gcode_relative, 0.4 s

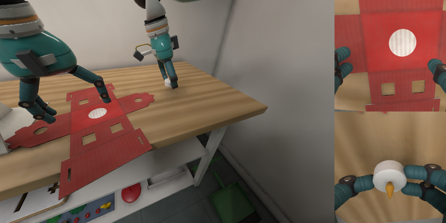R 475 -249 38, -8 -25 -96, 95 -32 0, 30, tips 0 -25 130, 12 23 130, -12 20 130. L 468 20 51, 16 -7 -98, -7 -100 5, 101, tips 0 59 146, 12 -59 147, -12 -59 147. Base. Head -32 39. Camera 174 -45 206, 66 -41 -63, -53 -85 0

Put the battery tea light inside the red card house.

T1 G91 G1 X-0.2 Y-57.4 Z7.3 A0.0 B0.0 C0.0 S14.7
T2 G91 G1 X-4.7 Y-8.7 Z-4.3 A1.8 B-7.9 C-0.4 S102.4
